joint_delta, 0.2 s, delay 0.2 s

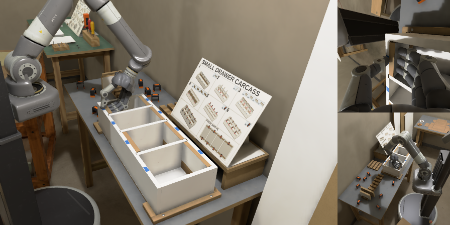R joints 7 34 -26 113 -21 86 -44, 334 -190 143, -58 18 -80, 76 -24 -60, 19, tips 0 -24 177, 30 19 178, 0 19 179, -30 19 178. Torso joints 763. Base. Camera -378 -1221 835, 64 58 -50, 69 -72 5

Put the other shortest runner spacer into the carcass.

R500501500500499502500514t500493499i500508499m500509499r500508499 B500500500
